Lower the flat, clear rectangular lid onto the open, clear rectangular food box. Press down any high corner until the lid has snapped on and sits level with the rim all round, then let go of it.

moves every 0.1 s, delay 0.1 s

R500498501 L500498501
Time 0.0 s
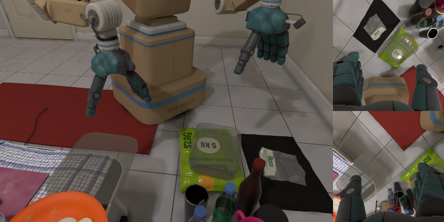C534 R459593406500600500579500561156t500404681i543593684m514593684r486593684l457593684e395523460 L580570435500600500421500439156t500597680i543407683m514407683r486407683l457407683e565532512

R495499499500503498500t500506500i500494500m500494500r500494500l500494500 L504501503500500501500
R487501496501507494500t500511500i500489500m500489500r500489500l500489500 L510506506499499503500
R478503492503512490500t500511500i500489500m500489500r500489500l500489500 L519512511498498506500
R469505489504517486500t500510499i500489500m500489500r500489500l500489500 L526516514498497508500
R464507487503519484500t500509499i500489500m500489500r500489500l500489500 L530518517498496509500
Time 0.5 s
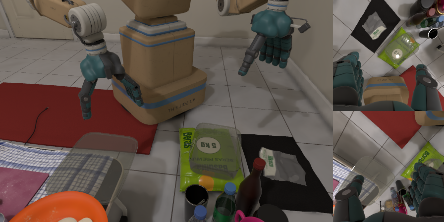C534 R453595404512599503586488549142t500414681i543582684m514582684r486582684l457582684e389515461 L586575438494600499422495438156t500597680i543407683m514407683r486407683l457407683e569534515

R463507486503520483500t500509499i500489500m500489500r500489500l500489500 L531517519498495510500
R463507486503520483500t500510499i500490499m500490499r500490499l500490499 L532516520498495510500
R463508486503520484500t500510499i500490499m500490499r500490499l500490499 L533515522498494509500
R462510487503521484500t500511500i500489500m500489500r500489500l500489500 L532512524498494509500
R464513488503520484500t500512500i500488500m500488500r500488500l500488500 L531510524497494509500
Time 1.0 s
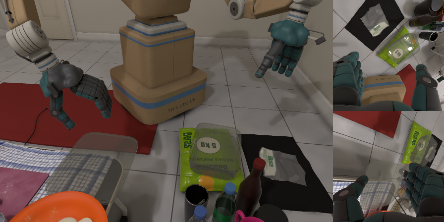C534 R434600395543590500590457512113t500427680i543566683m514566683r486566683l457566683e381502466 L603584449477597494431479431156t500597680i543407683m514407683r486407683l457407683e586539526

R469513490503517486500t500512500i500487500m500487500r500487500l500487500 L527507521497494508500
R478510493502513489500t500512500i500488500m500488500r500488500l500488500 L520504517498495506500
R488505497501508494500t500512500i500488500m500488500r500488500l500488500 L512501510499498503500
R495501500t500512500i500488500m500488500r500488500l500488500 L505499504
Rt500512500i500488500m500488500r500488500l500488500 L500499502500500500500
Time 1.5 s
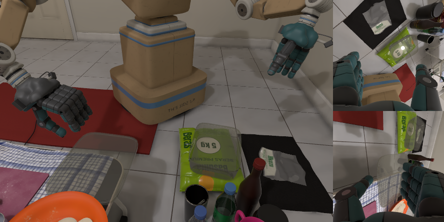C534 R421606391560580492579439489081t500442680i543548684m514548684r486548684l457548684e381512469 L614588457467594488439469427156t500597680i543407683m514407683r486407683l457407683e598541537

R501498501t500512500i500495500m500495500r500495500l500495500
Rt500512500i500495500m500495500r500495500l500495500
Rt500504500
R500497501t500512498i500492499m500492499r500492499l500492499
R500495501t500504500i500499500m500499500r500499500l500499500 L500497501
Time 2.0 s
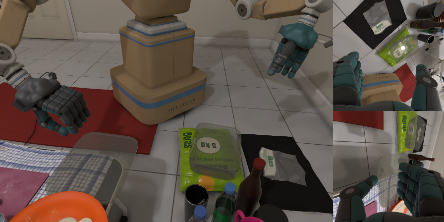C534 R421606390559580492579440489058t500455681i543539684m514539684r486539684l457539684e381513469 L614588457467594488439469427156t500597680i543407683m514407683r486407683l457407683e598541538

R500495502t500510498i500497499m500497499r500497499l500497499
Rt500500501i500502500m500502500r500502500l500502500 L500497501
hold
Rt500497501
hold
R500503501500501499500
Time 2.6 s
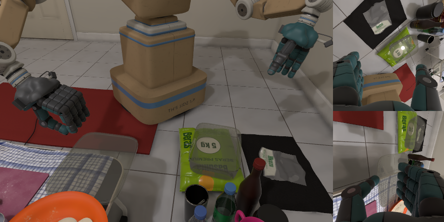C534 R421605391559580492579440489052t500459681i543537683m514537683r486537683l457537683e381512470 L614587457467594488439469427156t500597680i543407683m514407683r486407683l457407683e598541538

R499511501499501497500
R499519501499500495500
R500524502499500494500
R502524502499501496500
R502522502500501498500
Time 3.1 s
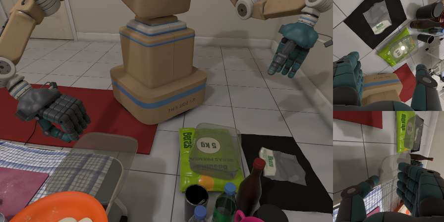C534 R421617391566575490574433489053t500459681i543537683m514537683r486537683l457537683e388525469 L614587457467594488439469427156t500597680i543407683m514407683r486407683l457407683e598541538

R504517500500500499500
R508511500499500499500
R512505499499500499500
R515500499500501498500
R515498499500501498500
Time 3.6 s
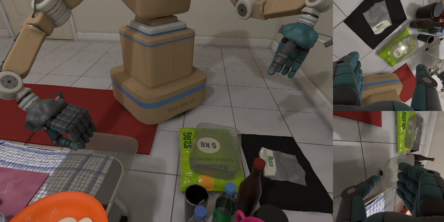C534 R426623390568572490572431489053t500459681i543538683m514538683r486538683l457538683e395531466 L614587457467594488439469427156t500597680i543407683m514407683r486407683l457407683e598541538

R512498499499500498500
R508498499
hold
R501497501
Rt500504499i500497500m500497500r500497500l500497500
Rt500505499i500496500m500496500r500496500l500496500
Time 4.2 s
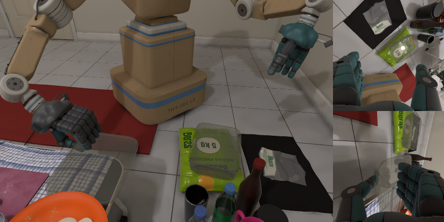C534 R430623389570571490570429489052t500459680i543537683m514537683r486537683l457537683e396532466 L614587457467594488439469427156t500597680i543407683m514407683r486407683l457407683e598541538

Rt500505500i500496500m500496500r500496500l500496500
Rt500505500i500496500m500496500r500496500l500496500
Rt500504500i500496500m500496500r500496500l500496500
Rt500504500i500496500m500496500r500496500l500496500
Rt500504500i500496500m500496500r500496500l500496500
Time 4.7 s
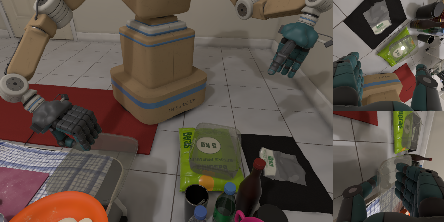C534 R430623389570571490570429489040t500465680i543531683m514531683r486531683l457531683e396532466 L614587457467594488439469427156t500597680i543407683m514407683r486407683l457407683e598541538

Rt500504500i500496500m500496500r500496500l500496500
Rt500504500i500496500m500496500r500496500l500496500
Rt500504500i500496500m500496500r500496500l500496500
Rt500504500i500496500m500496500r500496500l500496500
Rt500504500i500496500m500496500r500496500l500496500
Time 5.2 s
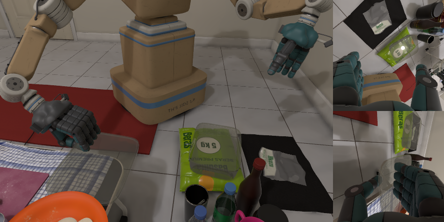C534 R430623389570571490570429489031t500469680i543526683m514526683r486526683l457526683e396532466 L614587457467594488439469427156t500597680i543407683m514407683r486407683l457407683e598541538

Rt500504501i500496501m500496501r500496501l500496501
Rt500499500i500496500m500496500r500496500l500501500
Ri500496500m500496500r500496500l500502500
Ri500495500m500495500r500495500
hold
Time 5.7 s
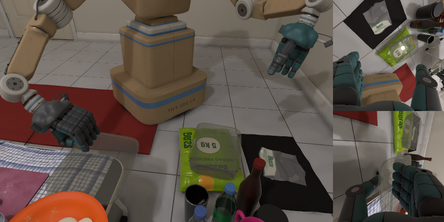C534 R430623389570571489570429490027t500470680i543522684m514522684r486522684l457522684e396532466 L614587457467594488439469427156t500597680i543407683m514407683r486407683l457407683e598541538

Ri500495500m500495500r500495500
Ri500495500m500495500r500495500
Ri500494500m500494500r500494500
Rt500501500
Ri500494500m500494500r500494500
